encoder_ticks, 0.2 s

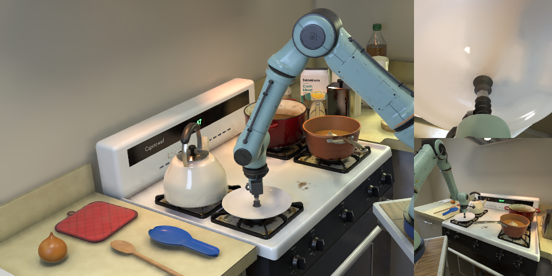R joints 32 40 3 115 -4 25 -111, 655 -364 32, 0 0 -100, -100 9 0, 0. Camera 914 1137 862, -8 -92 -37, -99 12 -8
2414,2507,2082,3353,1998,2334,788,0

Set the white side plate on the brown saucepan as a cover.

2417,2491,2086,3354,1998,2348,788,0
